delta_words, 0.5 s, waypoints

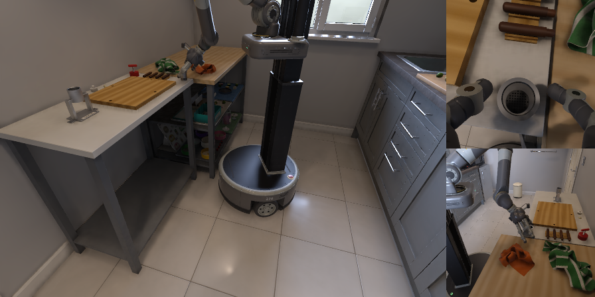R -254 408 1458, -64 75 13, 18 -2 98, 70, tips 0 -48 175, 30 124 157, 0 45 177, -30 124 157. Base. Camera 1315, 1 56 83, 100 -1 0

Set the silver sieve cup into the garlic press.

R down 12 near 1 tipaway 0 open 1t500500500i500500500m500501500r500500500
